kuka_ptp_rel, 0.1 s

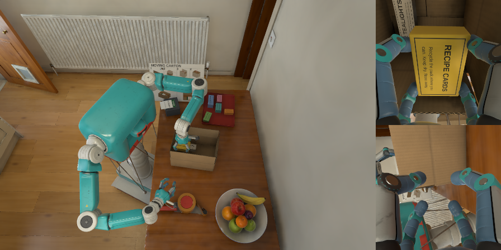R joints 29 59 -33 102 129 -57 151, 425 -182 910, 1 94 -34, -70 -24 -67, 44, tips 0 -29 124, 29 0 123, 0 28 123, -29 0 124. L joints 91 37 -75 109 -85 87 62, 381 60 939, -1 0 -100, 88 -47 -1, 80, tips 0 48 123, 44 0 123, 0 -46 123, -46 0 123. Torso joints 405. Base. Camera 682 -514 2129, -23 50 -83, 90 44 1

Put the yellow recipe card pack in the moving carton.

R: GRIP(43.6)
L: PTP_REL {A1 -2.60, A2 -1.13, A3 -2.26, A4 -0.66, A5 -3.47, A6 -2.08, A7 0.04}
L: GRIP(65.0)
L: SET_middle({middle_x 0.0, middle_y 0.0, middle_z 1.0})
